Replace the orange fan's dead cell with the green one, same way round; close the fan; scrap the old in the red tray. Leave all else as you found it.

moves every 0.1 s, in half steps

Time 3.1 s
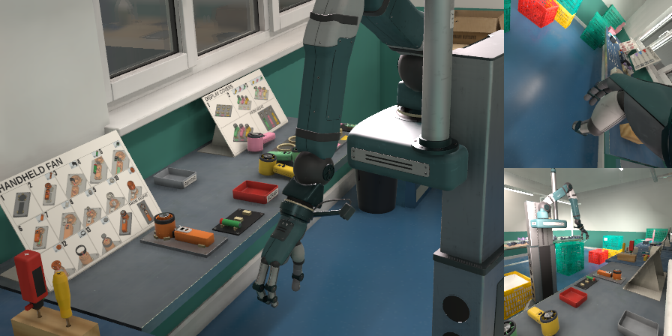C522 R500675548500600500429500430049t515515624i521579625m504579625e540539590

B525499457
R498500504 B528499451
B532498445
B536498438
B539498434
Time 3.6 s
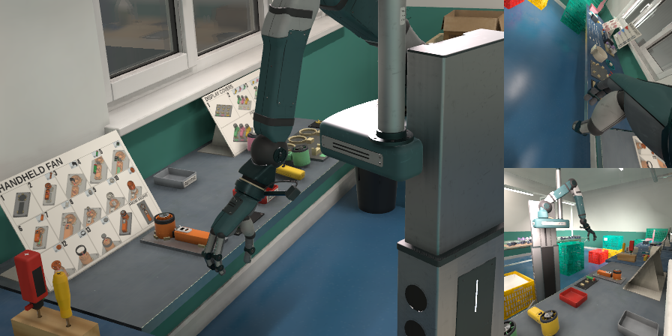C522 R475675581500600500416500445049t515515624i521579625m504579625e524539613

R499498502 B542497429
R499498502 B544497424
B546497422
B548496419
B550496415
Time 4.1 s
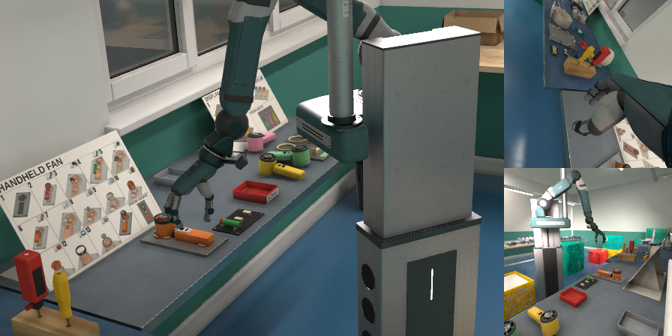C522 R452675636500600500404500471049t515515624i521579625m504579625e508539652

B550496415
B550496415
B550496414
B550496416
B549496417
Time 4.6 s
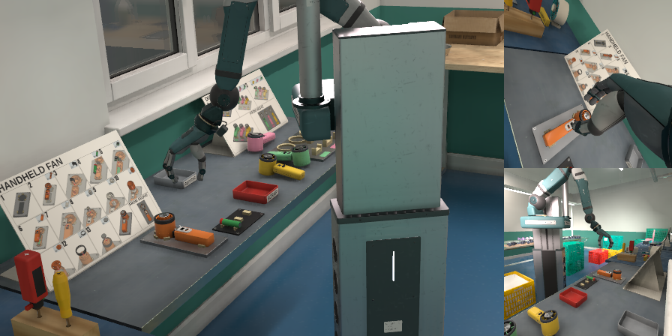C522 R445675695500600500400500499049t515515624i521579625m504579625e503539698

B547496419
B545496422
B543496427
B541497432
B538497438
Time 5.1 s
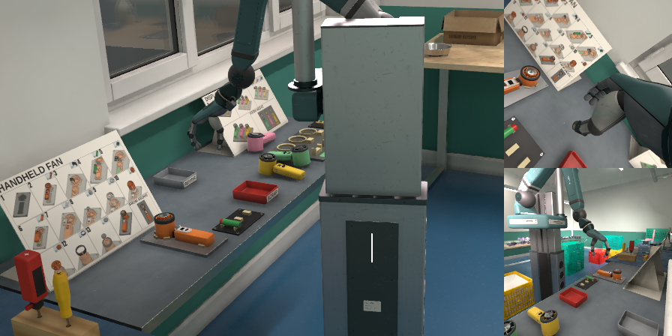C522 R456675757500600500405500530049t515515624i521579625m504579625e512539740

B535497442
R501500498 B531498448
B527498456
B523498462
B519499468
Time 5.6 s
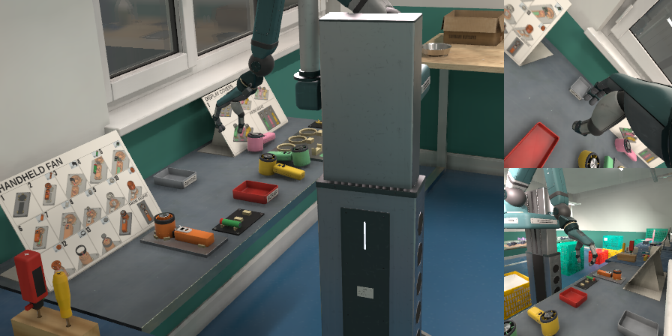C522 R472675790500600500411500546049t515515624i521579625m504579625e524539765

B515499476
R499500497 B510499483
B505499490
B502499497
B504499504
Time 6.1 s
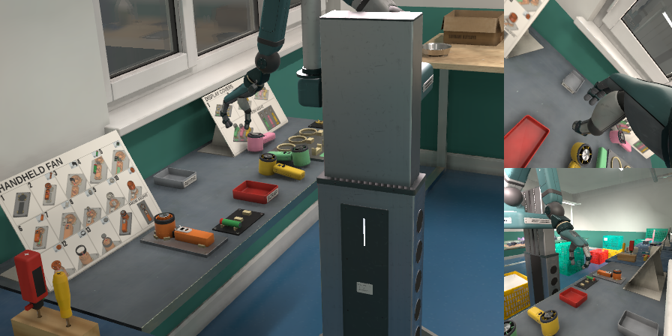C522 R476675797500600500413500549049t515515624i521579625m504579625e528540772

B509499514
B515499525
R500498500 B520500536
B525500547
B529501556
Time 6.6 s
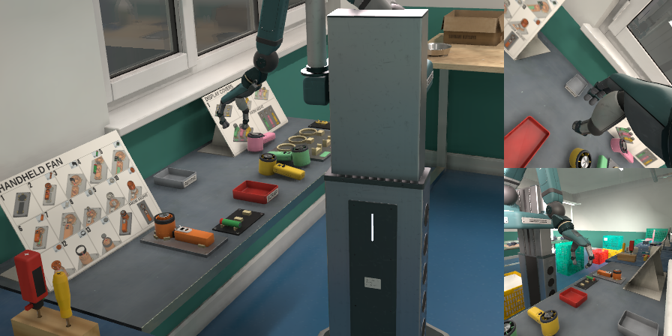C522 R473675796500600500409500541049t515515624i521579625m504579625e528539775

B534501564
R500502500 B538502571
B541503577
R499500497 B544504583
B546504585
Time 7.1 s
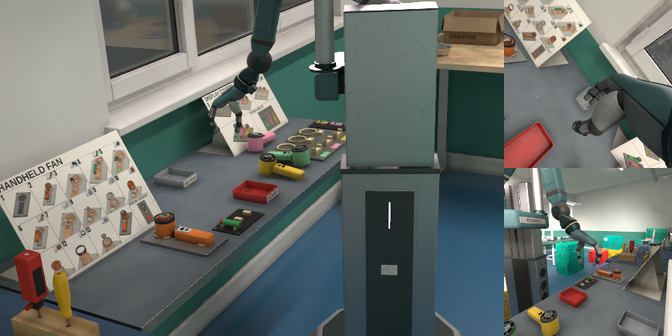C522 R467675787500600500401500517049t515515624i521579625m504579625e525539781

B549505588
B551505589
B552505589
B551506588
B551506588
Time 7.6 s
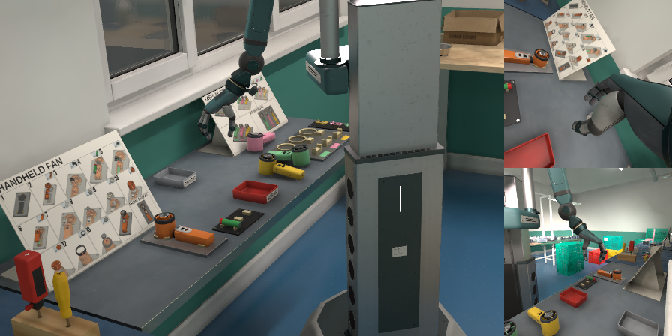C522 R462675774500600500401500485049t515515624i521579625m504579625e520539787

B551506585
B550505581
B548505577
B545505573
B542504568
